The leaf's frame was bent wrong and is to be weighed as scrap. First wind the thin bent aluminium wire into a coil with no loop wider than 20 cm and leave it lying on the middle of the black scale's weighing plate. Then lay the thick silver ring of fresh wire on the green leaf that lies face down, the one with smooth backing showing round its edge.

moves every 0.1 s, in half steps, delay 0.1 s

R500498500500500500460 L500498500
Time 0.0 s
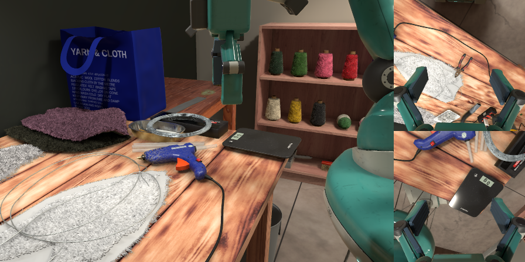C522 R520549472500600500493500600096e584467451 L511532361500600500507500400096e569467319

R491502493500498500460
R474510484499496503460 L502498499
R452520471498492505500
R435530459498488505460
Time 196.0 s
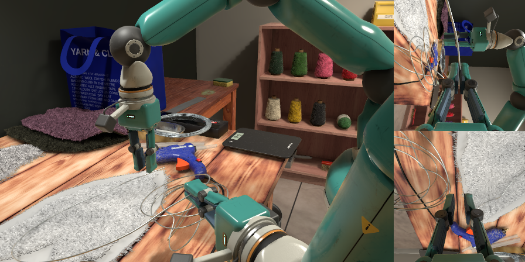C522 R473577397503600499409503541016e534492420 L500567353447500585500400500001e545499283

hold
hold
hold
hold
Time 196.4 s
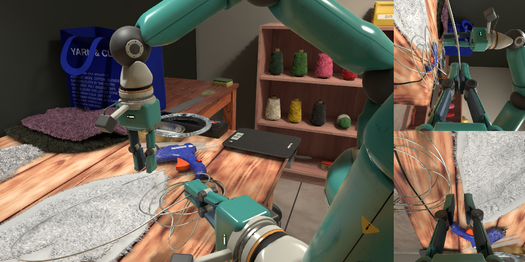C522 R473577396503600499409503541016e534492420 L500567353447500585500400500001e545499283

hold
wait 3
R497484503500500500504
R491468510
R486452514498502501500
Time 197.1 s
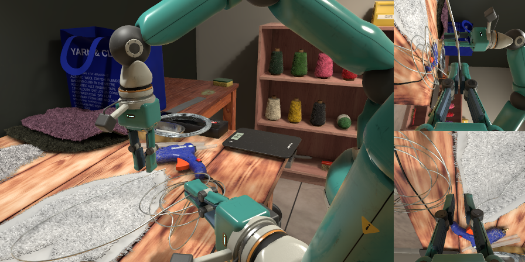C522 R473576397503600499409503541016e534492420 L500567353447500585500400500001e545499283

R484446515497508499500
R504462505496540495500
R529484491492576490500
R541492484490594487500
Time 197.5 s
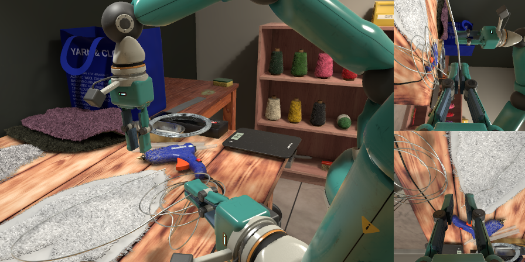C522 R471567399504600497416506553020e535491421 L500567353447500585500400500001e545499283

R544494481493596483500
R544496481495596481500
R542498481496594478500
R543496483496594474500
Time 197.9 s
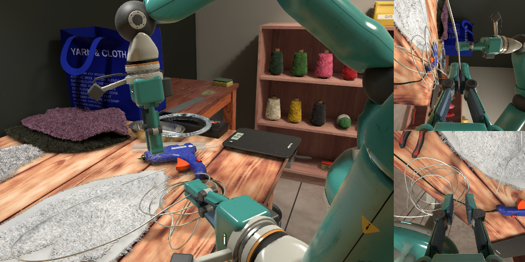C522 R480566395510598486473516595020e539486424 L500567353447500585500400500001e545499283

R542496481498594473500
R542496481499592470500
R545496482500592468500
R544500481501590465500
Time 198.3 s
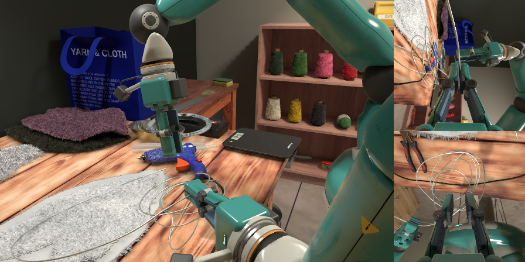C522 R489566391516595475545516588020e543483427 L500567353447500585500400500001e545499283

R544508481501582465500
R541528478502560473500
R534542478502536484500
R526540483502516493500
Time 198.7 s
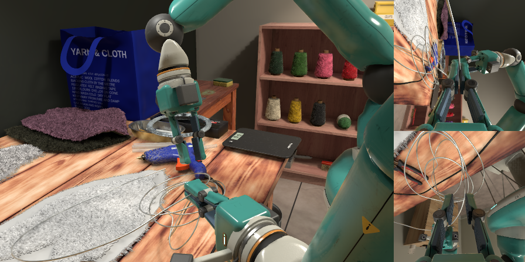C522 R498569386520591465588498547020e545481429 L500567353447500585500400500001e545499283

R517530489499504498500
R509514494
hold
hold
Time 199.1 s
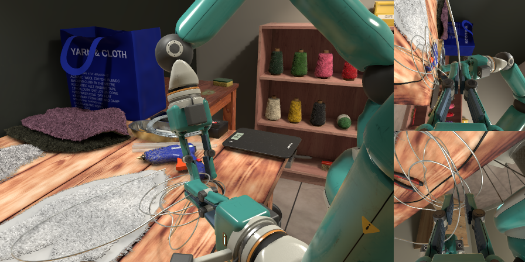C522 R502576384521591464591495540020e544482429 L500567353447500585500400500001e545499283

R502498499500500500480
hold
hold
hold
R501496502
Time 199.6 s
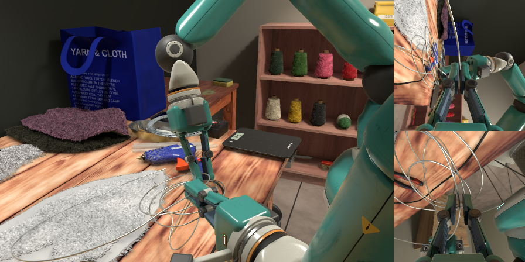C522 R502577383521591464591495540011e544482429 L500567353447500585500400500001e545499283

hold
hold
hold
L502498499500500500513
hold
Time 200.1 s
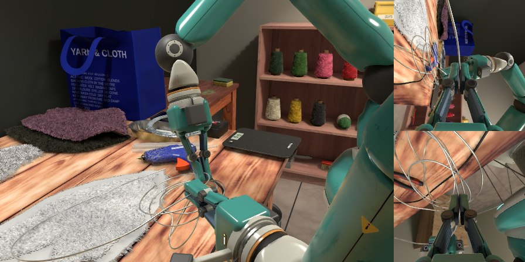C522 R502576384521591464591495541001e544482429 L500567353447500585500400500001e545499283

hold
hold
hold
hold
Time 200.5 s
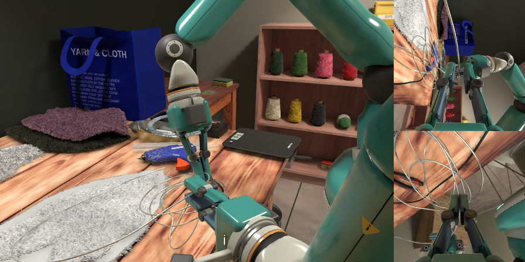C522 R502576384521591464591495541001e544482429 L500567353447500585500400500014e545499283

hold
R497500510500488500500
R494502524499474503500 L501498502
R487500537498462507500 L498498501
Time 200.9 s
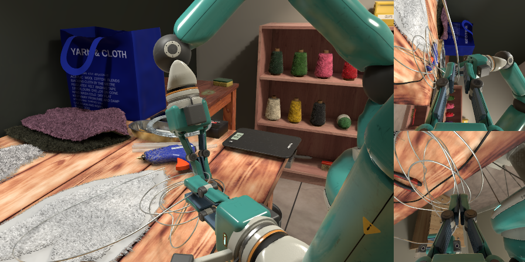C522 R502577385522591465590495544001e543482429 L500567353447500585500400500014e545499283

R485498549503452512500 L496496500
R483494554506448515500 L492496497
R481492555507450519500 L490496495
R476490559509452522500 L488496496
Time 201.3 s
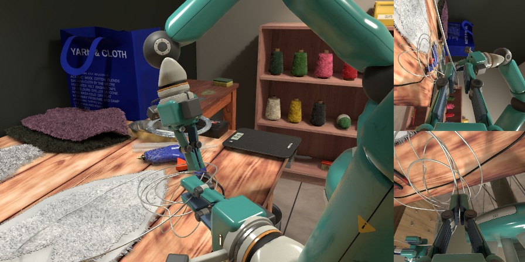C522 R498576396525594476567501575001e542484430 L498567353447500585500400500014e545499283

R473488562507452523500 L488496496
R461492560504450522500 L490496497
R452496553501450519500 L493496498
R456502541499460513500 L495498498
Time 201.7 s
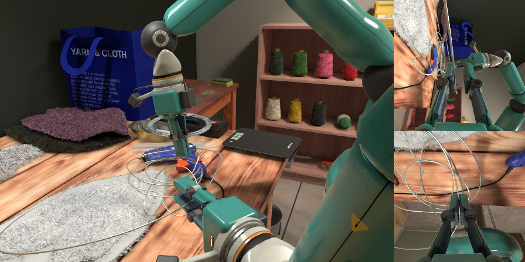C522 R490575409516598487534507594001e543484433 L495567352447500585500400500014e545499283

R467502526498472507500 L497498499
R483500511499484503500
hold
hold
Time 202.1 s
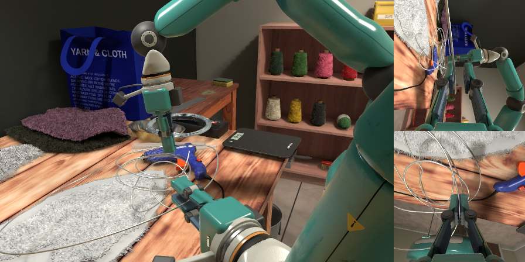C522 R484576414514598488516509598001e540487434 L495567352447500585500400500014e544500283

R502498499501500502500
hold
R502496499
hold
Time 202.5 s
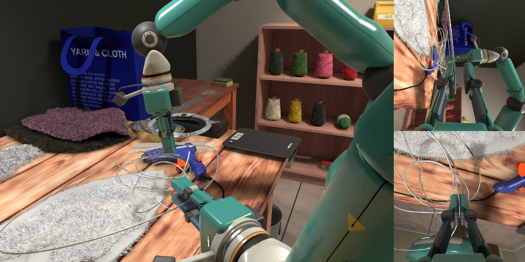C522 R484576414513599489516509598001e540487434 L495567352447500585500400500014e544500283

hold
hold
hold
L515496479
